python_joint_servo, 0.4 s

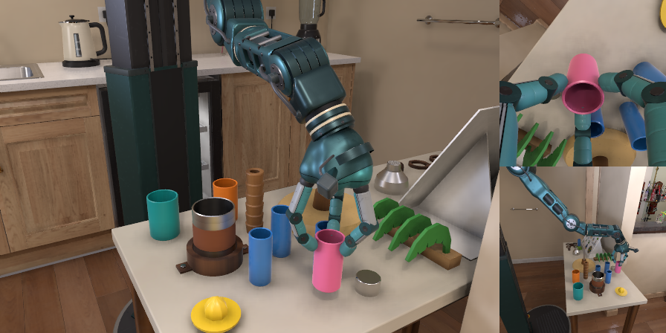R joints 30 35 51 18 -49 151, 569 -256 893, 0 0 -100, -99 16 0, 36, tips 0 -26 152, 23 13 152, -23 13 152. Torso joints 801. Base. Camera 795 -721 1202, -58 73 -37, 78 63 0
arm.servo_j([0.529, 0.611, 0.893, 0.314, -0.860, 2.643])
arm.gripper.move(0.036)
arm.move_thumb(0.000, -0.026, 0.152)
arm.move_index(0.023, 0.013, 0.152)
arm.move_middle(-0.023, 0.013, 0.152)
torso.move(0.801)
base.move(0.000, 0.000, 0.000)

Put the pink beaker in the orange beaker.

arm.servo_j([0.599, 0.455, 1.408, 0.392, -1.276, 2.544])
arm.gripper.move(0.022)
arm.move_thumb(0.000, -0.014, 0.147)
arm.move_index(0.009, 0.004, 0.145)
arm.move_middle(-0.008, 0.005, 0.145)
base.move(0.000, 0.000, -0.001)
